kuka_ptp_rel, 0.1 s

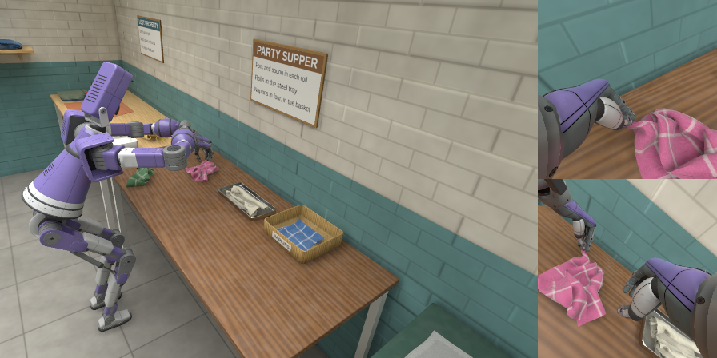R joints 129 47 -93 110 58 -67 63, 592 -123 152, 10 3 -99, 99 13 10, 27, tips 15 26 124, 21 68 126, 4 68 125, -12 67 122. L joints 104 24 -65 62 65 -52 31, 724 70 74, 1 -33 -94, -99 15 -6, 0, tips 14 -47 123, 23 -51 126, 4 -46 125, -13 -47 121. Torso joints 341. Base. Camera -200 -1646 937, 57 68 -46, 79 -61 7

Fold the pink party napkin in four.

L: PTP_REL {A1 0.18, A2 0.32, A3 0.01, A4 0.77, A5 -0.39, A6 -0.28, A7 0.51}
